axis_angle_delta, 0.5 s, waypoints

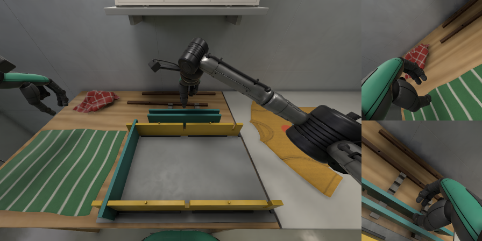R 597 -13 898, -8 1 -100, 100 0 -8, 22, tips 15 28 125, 24 65 125, 6 65 125, -10 40 66, -22 39 60. L 501 405 950, 0 0 -100, -100 1 0, 30, tips 15 -24 125, 24 -69 125, 6 -69 126, -10 -40 66, -21 -39 59. Base. Head 0 31. Camera 194 0 1198, 70 0 -71, 0 -100 0

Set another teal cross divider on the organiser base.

right position: 0.3 0.0 -4.0; rotation: -0.22 -0.76 0.61 0.2; thumb: 0.0 0.0 0.0; index: 0.0 0.0 0.0; middle: 0.0 -0.1 0.0; ring: 0.0 0.0 0.0; little: 0.0 -0.1 0.0
left position: 0.0 0.0 0.0; gripper: 3.0; thumb: 0.0 0.1 0.0; ring: 0.0 0.0 0.0; little: 0.0 0.0 0.0
base: 0.0 0.0 0.0
head: 0.0 -0.1
